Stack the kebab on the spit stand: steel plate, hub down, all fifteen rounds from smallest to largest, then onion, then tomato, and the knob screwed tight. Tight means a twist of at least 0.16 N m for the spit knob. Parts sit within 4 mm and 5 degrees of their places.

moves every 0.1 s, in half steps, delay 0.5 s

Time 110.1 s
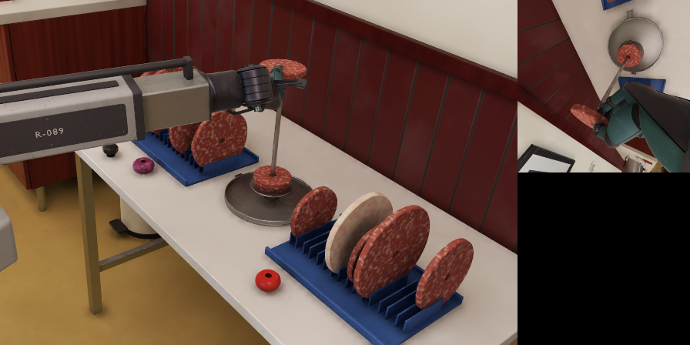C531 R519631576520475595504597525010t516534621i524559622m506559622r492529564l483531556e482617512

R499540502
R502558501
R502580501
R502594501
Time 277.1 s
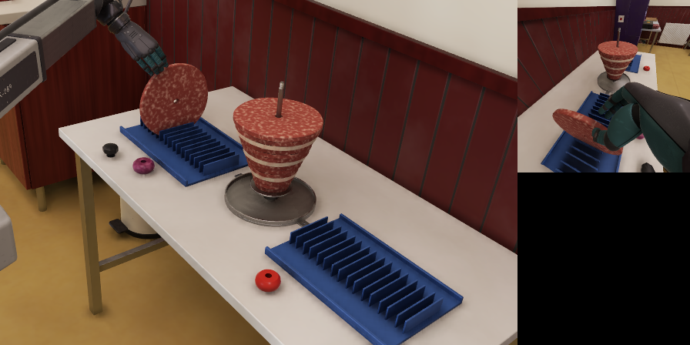C531 R440658653537581545567511427027t515527622i521569623m504569623r488570619l473571608e398616624

R505500498
hold
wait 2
R513516505
R523532512501500503500
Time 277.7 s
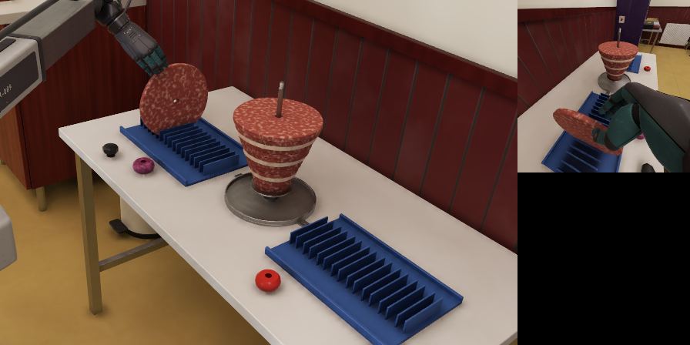C531 R440658653537581546568511427027t515527622i521569623m504569623r488570619l473571608e398617623

R528540516
R526538515
R521532513
R515524510
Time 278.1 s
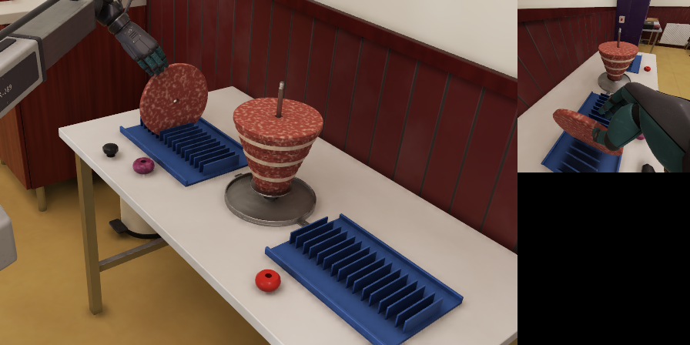C531 R440658653537581546568511427027t515527622i521569623m504569623r488570619l473571608e398617623

R509512505
hold
hold
hold
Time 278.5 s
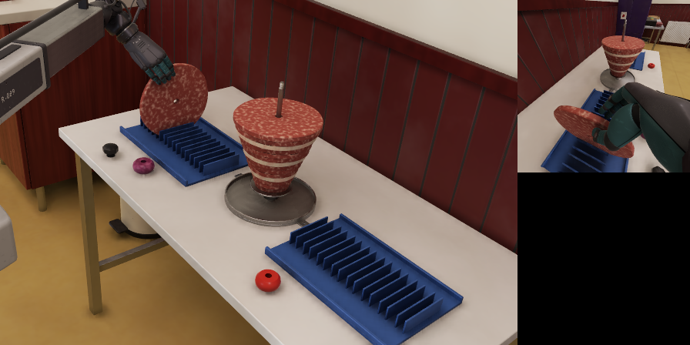C531 R445666656536581546568511427027t515527622i521569623m504569623r488570619l473571608e403623626

hold
Rt500503500m500498500l500497500
Rt500506500i500497500m500495500r500497501l500494500
hold
Rt500506500i500497500m500495500r500496500l500495500
Rt500505500i500496500m500495500r499494500l500496500
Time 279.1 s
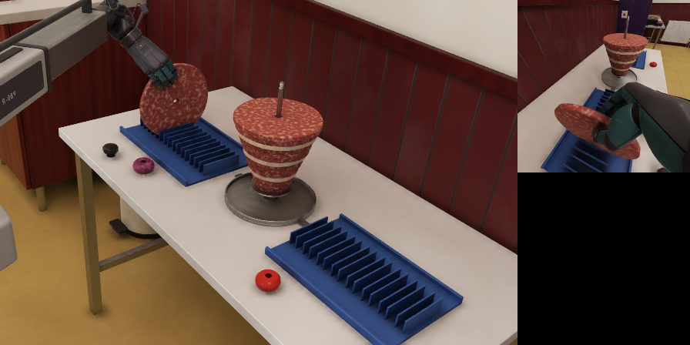C531 R447668657536581546568512427027t515527622i521569623m504569623r488570619l473571608e404626627

Rt500505500m500495500r499494500l500496500
Rt500505500i500496500m500495500r500495500l500497500
Rt500500499i500495499m500500499r500494500l500496500
Rm500500499r500494500
Ri500496499r500499500l500496500
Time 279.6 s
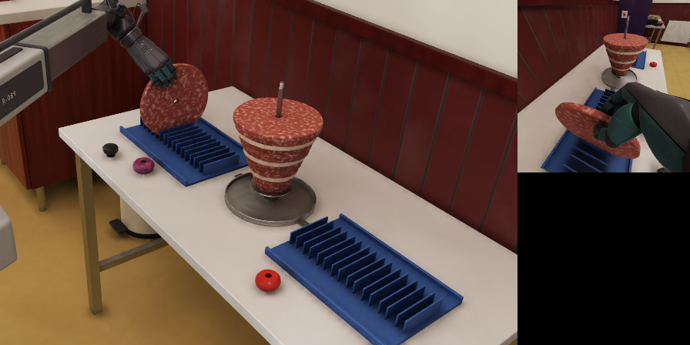C531 R447668657536581546568512427019t515531622i521566623m504564623r488567620l473565608e404626627

Rt501511497i500499500m500497500r500497499l500499500
Rt503525490i500492498m501493498r501495498
Rt505536482i499484495m501490496r501494498
Rt505536480i499481493m501489495r501492497
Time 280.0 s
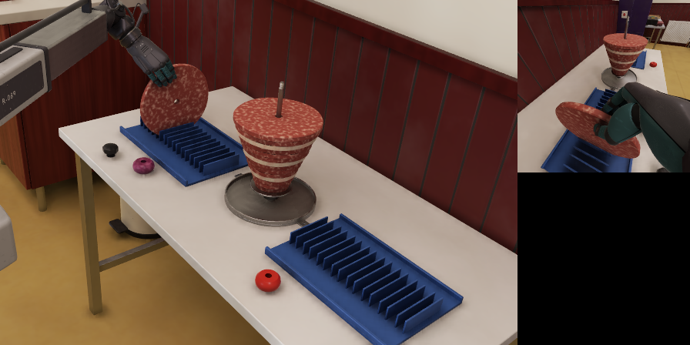C531 R447668657536581546568511427012t515534623i521561623m504561624r487560620l473560608e404625627

Rt505536480i499481493m500488495l500499500
hold
hold
R497488496496504498500
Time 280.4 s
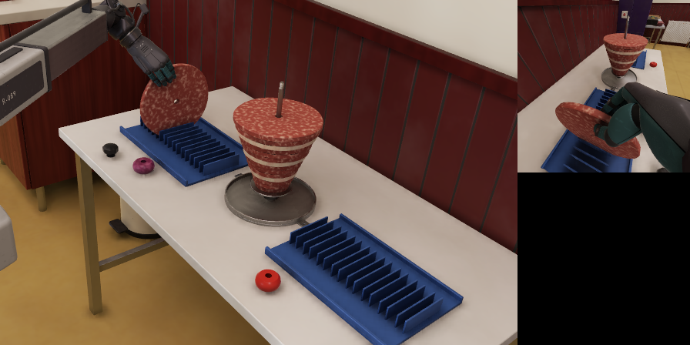C531 R447668657536581546568511427011t515534622i521560622m504560623r487559620l473558608e404626627

R492476494494508495500
R486460493492508494500
R484450487494508495500l500498500
R484436478
R491432469504504500500
R513436448519504507500
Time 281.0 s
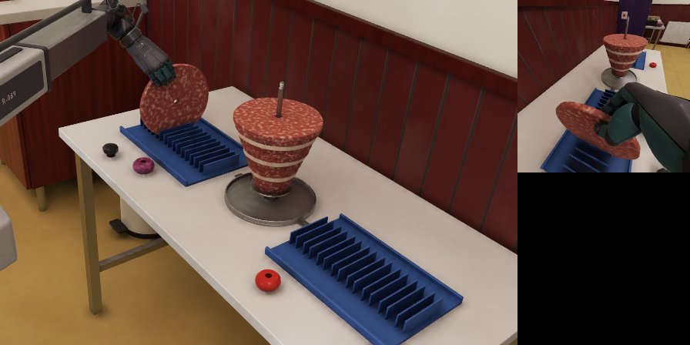C531 R446668657537582545567510427008t515536622i521559622m503559623r487558620l473557608e404625628

R539446428532504512500i499479492r501497499
R560458416540504514500
R569468416544504515500
R574474416547504517500
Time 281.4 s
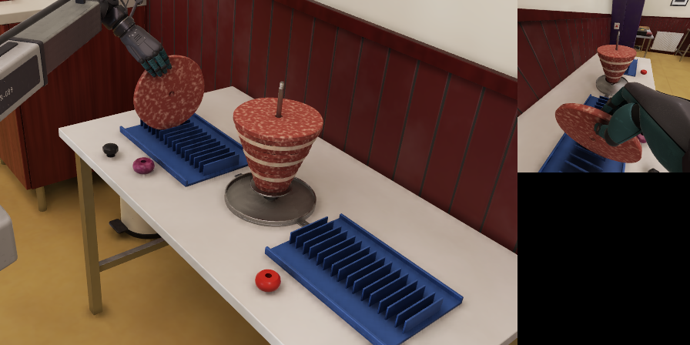C531 R443659655542582539564504423008t515536622i521559622m503559623r487557619l473557607e400619629

R574474416547506517500
R575476415546506516500t503537479i496481493
R574478416544506515500
R574478416546508515500
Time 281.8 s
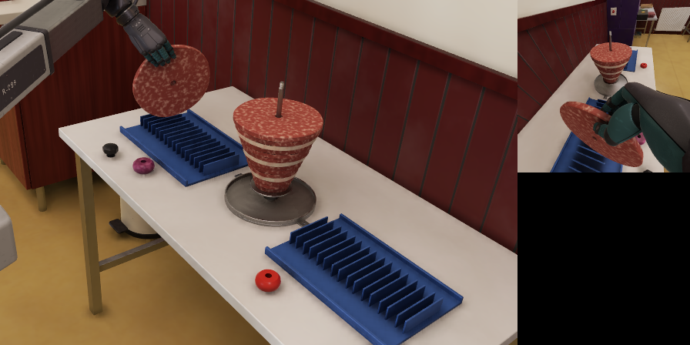C531 R450648642537576554561524424008t516535622i523559622m503558623r488556619l473556607e407607610

R573480418546508515500
R573482418546510515500
R572482420546510515500
R570482419547512513500
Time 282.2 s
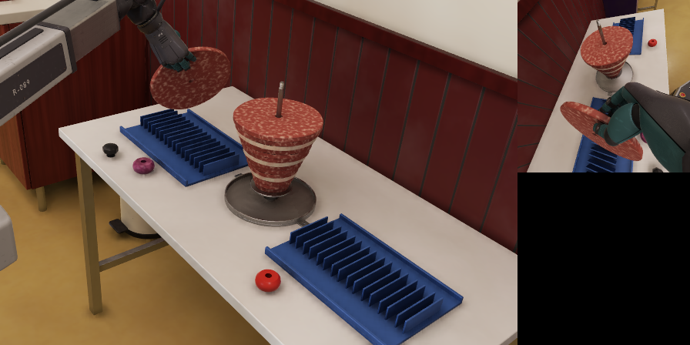C531 R465642626531559575553555435008t516535623i524558622m503558623r488557619l473556607e423603582

R570482419547512513500
R568482420547512513500
R568484420547514513500t505539478m502489495
R567486422546516512500
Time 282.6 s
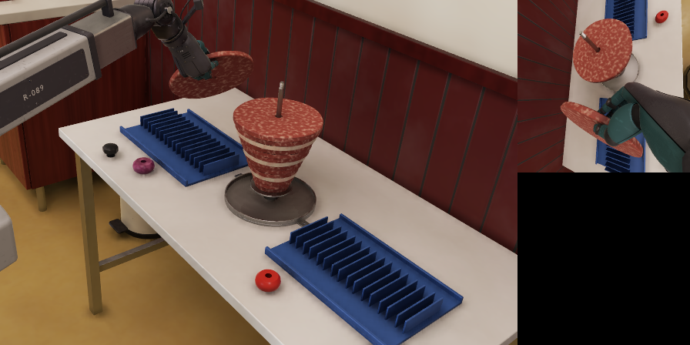C531 R480638609530536589542578454008t515534623i524557622m503558623r488557619l473556607e437604557

R567488422546516512500
R564490423545516514500
R561490423545518514500
R555494431541516512500
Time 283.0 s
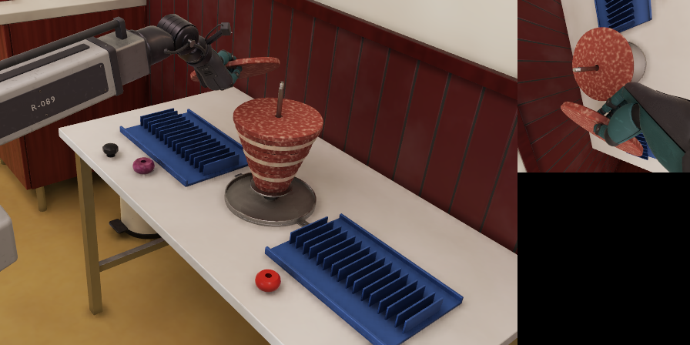C531 R495633593535508593531593480008t515534623i524557622m503558623r488558619l473556607e448608535

R546496445534514508500
R532500463524510506500
R518498478516506504500
R510498489m500489495l501499500
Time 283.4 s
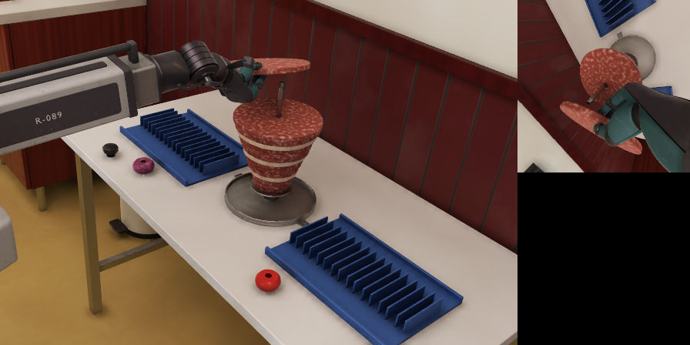C531 R510630576546484587520598507009t515534623i524557622m505558623r488558620l473556607e457613518

R504498496506502501500
hold
R500498500505500498500
R501498503t506539477i496481492l502499500
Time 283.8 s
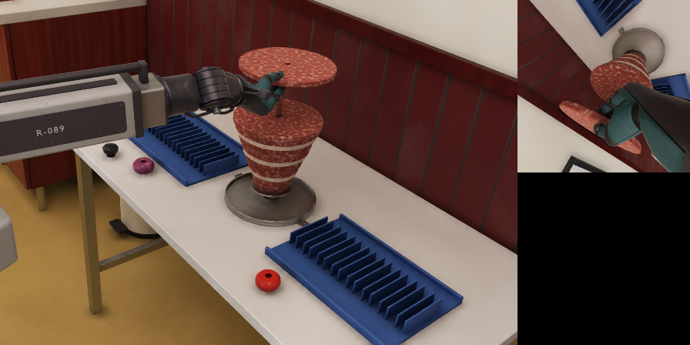C531 R520629563556469577515595527009t515534623i524557622m505558623r488558620l473556607e462619508

hold
hold
Ri499482493l498500500
R499496502
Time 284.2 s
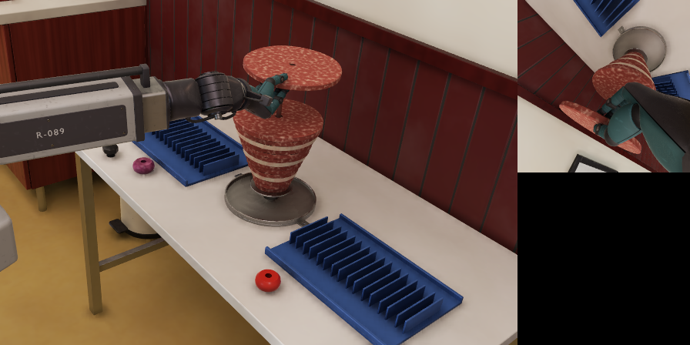C531 R521629561558468575514594530009t515534623i524557622m505558623r488558620l473556607e463619506

R498496504504500500500
R498496504
hold
hold
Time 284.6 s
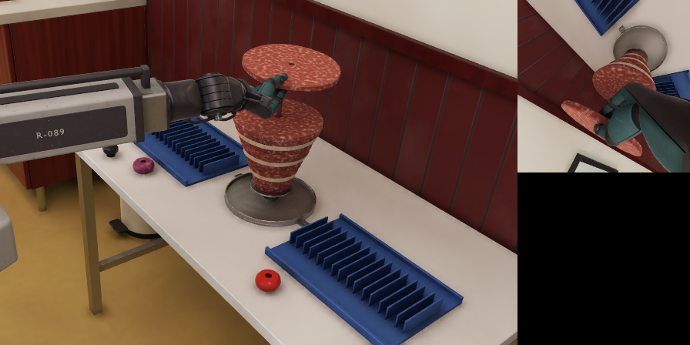C531 R521629562558467575514594530009t515534623i520558622m505558622r488558619l475555607e463620506

R492506503500500496500
R482514504496502494500
R477516506495502493500
R478514507496502494500
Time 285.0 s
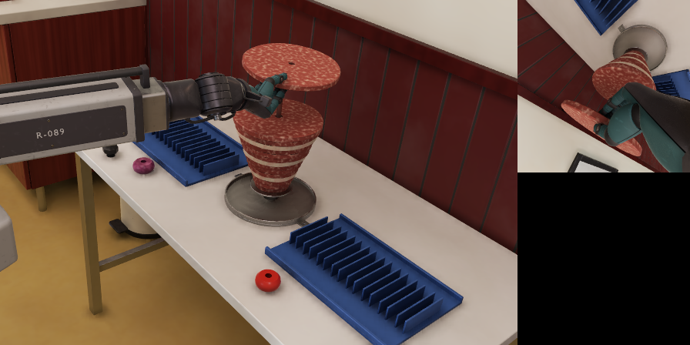C531 R521629562558467575514594531009t515534623i521558622m505559623r488558619l473555607e463620506

R488516505
R496520503501500498500
R500520500t507539477r500496499l500501500
R500520500
R501518503
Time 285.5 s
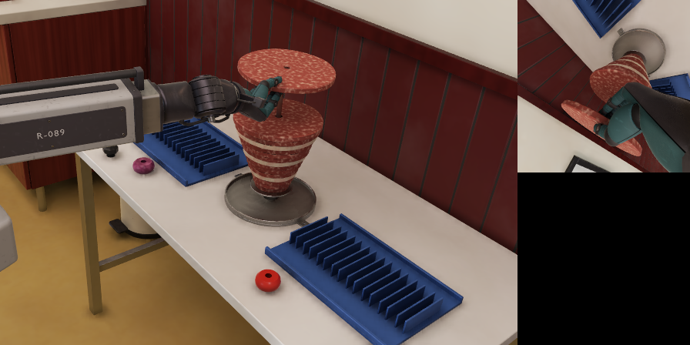C531 R518632562557468575517595527009t515535623i521558622m505559623r488558619l473555607e459621507

R501520503
R501522503
R500524500502500501500
R500518500495500506500
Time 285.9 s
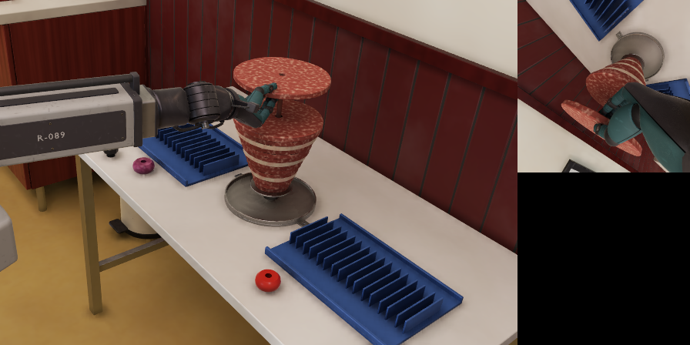C531 R516636563557468576519595525009t515535623i521558622m505559623r488558620l473555607e457625508

R500510500488500510500
R501506503487500512500
R501504503490500511500
hold
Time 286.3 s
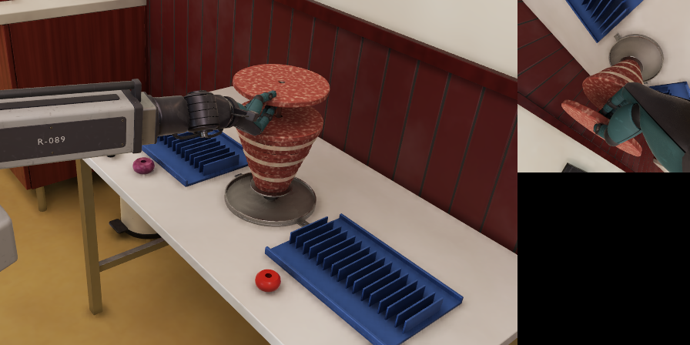C531 R516641563557468576519595525009t515535623i521558622m505559623r487558620l473556607e457629508

hold
R499498502503500499500
hold
hold
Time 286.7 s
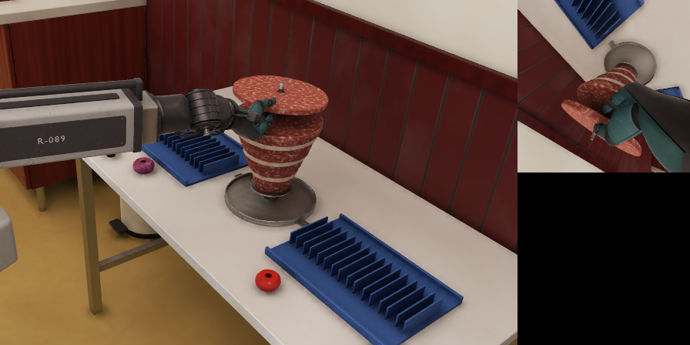C531 R516645562559478578513598517009t515535623i521558622m505559623r487558620l473556607e458627508

R498502499492500507500t505531484i499486495m500491496r501497499l500499500
R497504496483500512500t501511496i500495499m500497499r500499500
R496508494479500514500t500499500i500501500m500501500r500501500l500501500
R494514490478500518500
R492514489476500521500t500499500r500501499l500502500
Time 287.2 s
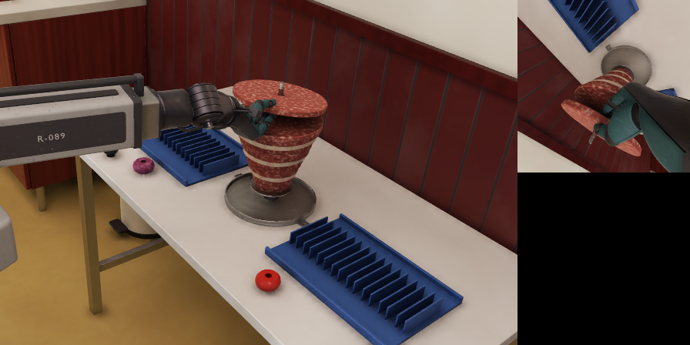C531 R516645563559483579510598514009t515535623i521558622m505559623r487558620l473556607e459626509

R494512490473500522500t500499500i500501500m500500499l500502500
R493508487478500516500t500497500i500503500m500503500r500502500l500503500
R490506484486502511500t500493499i500509500m500507500r500508500l500507500
R487506482t500492499i500514500m500510500r500510499l499513500
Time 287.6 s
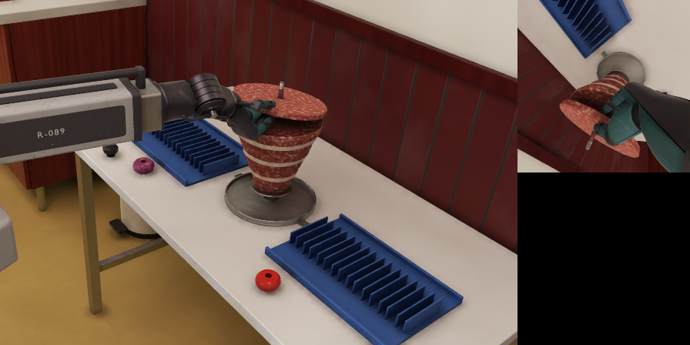C531 R516647562560495580504600503011t515534623i521560622m505560623r487559620l473555607e460621511

R486506484498500504500t500495499i500511500m499506500r501508499
R488510485t500499500m499503500r501504499l501508499
R488512485i500500499m499499499l501501500
R487508482i500498500m500497499r500499500l501498500
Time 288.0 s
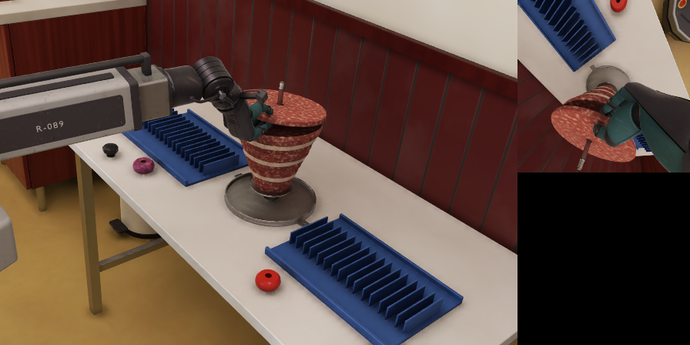C531 R514650560559517579490598486015t515532623i521562623m505562623r487561620l472560608e463616513

R488506485i500497500m500497499r500497500
R491504491i500497500m500497500
Ri500497500
R502500501i500497500
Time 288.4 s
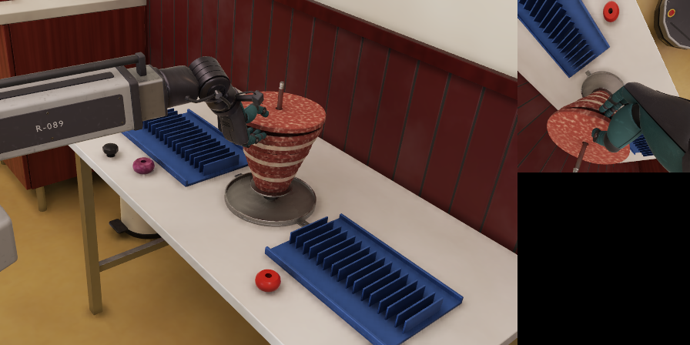C531 R511652556559521578487598483033t515525622i521574623m504573624r488572619l472573608e461616511

hold
hold
hold
hold
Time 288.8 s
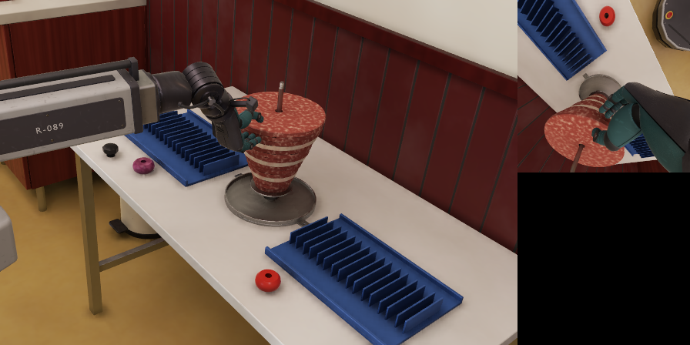C531 R508653553559521578487598483030t515526622i521572623m504570623r488570619l473571608e458617508

R502502501
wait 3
Rt500499500i500502500
Rt500492501i501510500m500506501r500496499l500499500
Rt500479502i502523499m501518502r500481491l502489498
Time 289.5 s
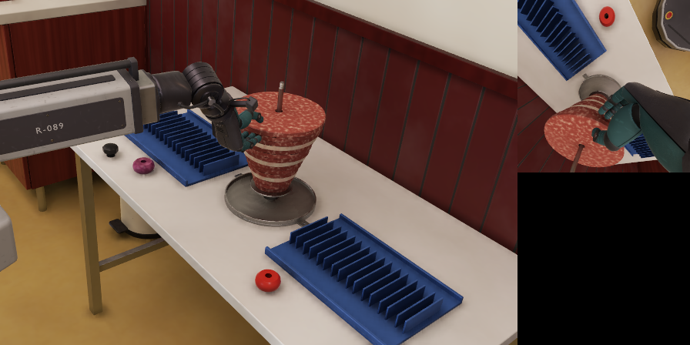C531 R509654552559521578487598483027t515526622i521569623m504569623r488569619l473571608e458617508

Rt500469500i503529497m502529501r502470478l506472488
Rt500472499i502525496m502530499r503470468l508467473
Rr503480469l506474470
Rt500492498l504488475
Rl502497488
Rr500499496l502499494
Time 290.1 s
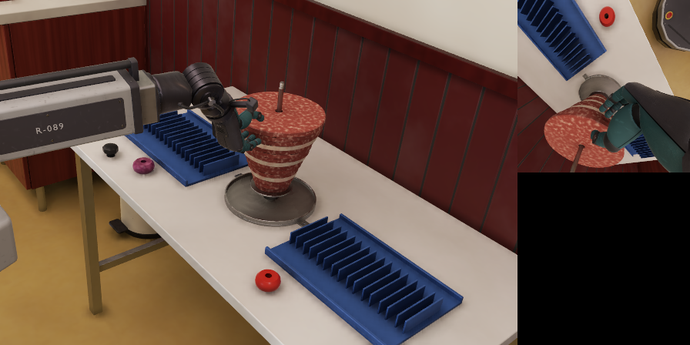C531 R509654552559521578487598483043t515519624i521579623m504575624r488563617l473568608e458617508

R492502507496496498500t500503500i500497501m500497500l501500497
R476508517487490498500t500507500i500494502m500493500
R455514531477480497500t500510500i500491503m500490500
R437520544469472495500t500502500i501500500m501500500l501500499
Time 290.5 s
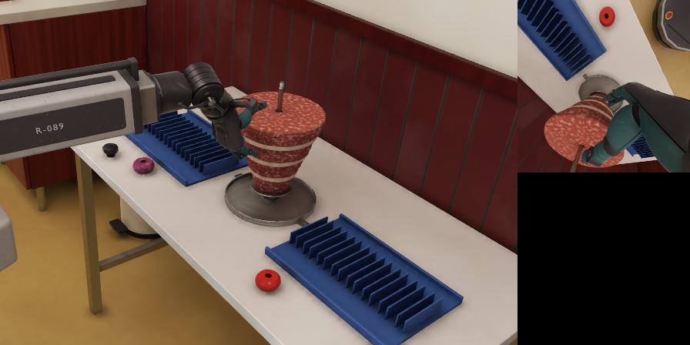C531 R509654552559521578487598483093t515491623i524603619m506604623r491532582l480533578e458617508

R425526554464466495500t500511501i500495501m500495500r500500498l502500498
R421532559460464495500t500501500i500499500m500499500r500501500l501500500
R425536559457464496500t500504500i500497501m500496500r500500501
R428542562457464496500i500498501m500497500r500500501
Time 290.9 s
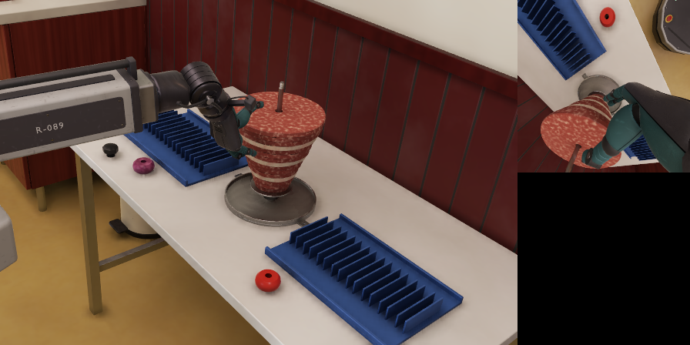C531 R506654554556524579489597479093t515493622i523601620m506602623r491531578l481532572e457617510

R432546564459464497500i500497501
R433548565457464496500l501500500
R433548565457464496500
R433550565456466498500
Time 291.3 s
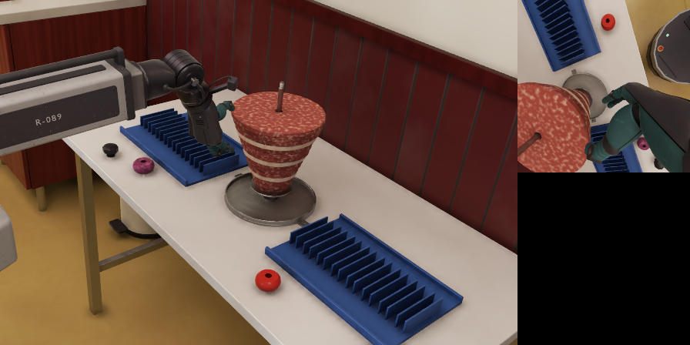C531 R493659562542539582498591458080t515501623i524596621m506597623r491531577l481532570e448616521

R435550566456466498500
R435552566457464496500
R435552566457464496500
R435552566457466496500
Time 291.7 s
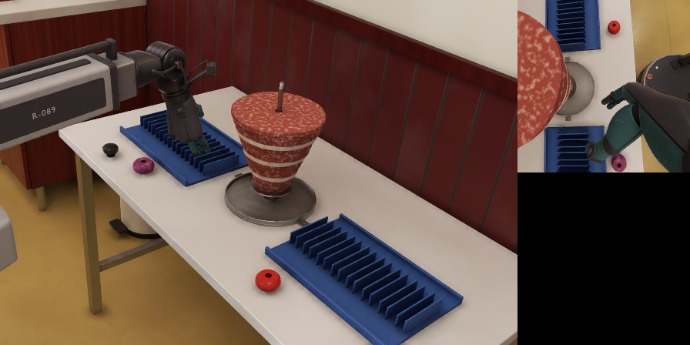C531 R475670576521565573518570431075t515503622i524593622m506593623r491531578l481532571e440619540

R436554569456466498500
R433554569456466498500
R438548565461468498500
R447544556465470498500
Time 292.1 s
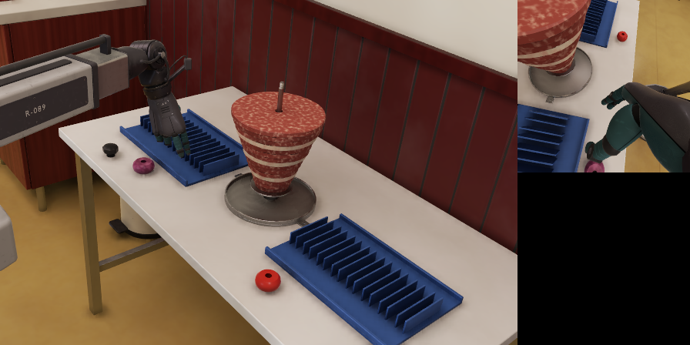C531 R460682589507585552540545420075t515503622i524592622m506593623r491531578l482532571e430626562

R458534544471478499500
R470524532480484499500
R484514519488490501500
R495506506
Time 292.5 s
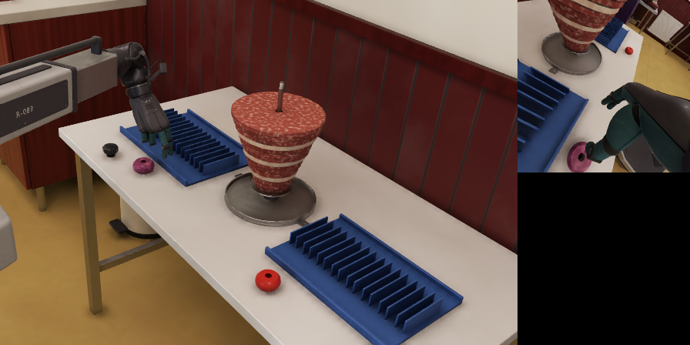C531 R446693602500597523560518422075t515503622i524592622m506593623r491531578l482532571e418637586

hold
R503500499
hold
hold
